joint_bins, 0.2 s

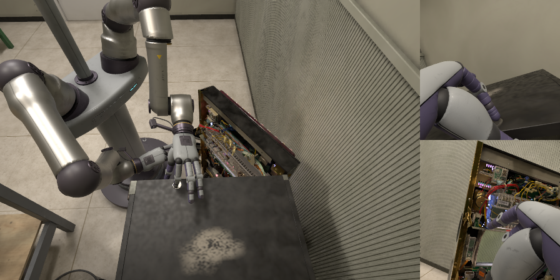R joints 25 88 128 -64 -72 -24, 352 -24 563, 11 70 -71, 68 47 57, 90, tips 27 -35 124, 28 115 137, 6 27 83, -11 24 77. L joints -31 67 102 -23 -51 10, 562 -226 822, 22 -65 -73, -63 48 -61, 98, tips 38 14 135, 22 -49 131, 5 -154 125, -21 -149 118. Camera 761 -417 1420, -26 51 -82, 88 47 1

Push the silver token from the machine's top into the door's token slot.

128 128 128 128 128 128 217 128 128 128 128 128 128 128 128 128 128 128 128 128 128 128 128 128 128 236 127 129 128 128 128 128 128 128 128 128 128 128
